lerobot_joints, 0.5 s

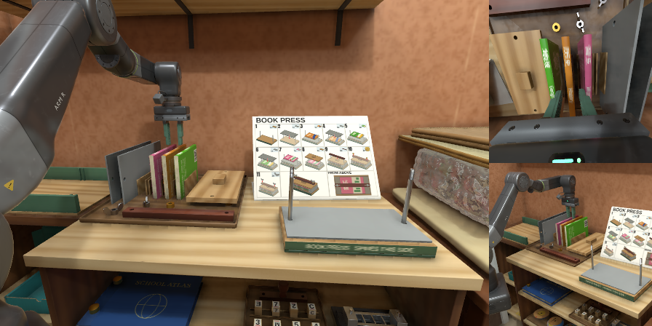R joints -34 56 36 0 88 7, 670 330 982, 0 0 -100, -46 89 0, 32. Torso joints 412. Base. Camera 73 -326 1118, 83 51 -24, 52 -85 0
{"j1.pos": -33.8, "j2.pos": 56.5, "j3.pos": 35.8, "j4.pos": 0.0, "j5.pos": 87.8, "j6.pos": 6.6, "grip.pos": 29, "t1.pos": 412.2, "forward.pos": 0.0, "left.pos": 0.0, "turn_left.pos": 0.0}

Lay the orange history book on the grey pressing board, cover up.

{"j1.pos": -33.8, "j2.pos": 57.7, "j3.pos": 39.1, "j4.pos": 0.0, "j5.pos": 83.1, "j6.pos": 6.7, "grip.pos": 29, "t1.pos": 412.2, "forward.pos": 0.0, "left.pos": 0.0, "turn_left.pos": 0.0}
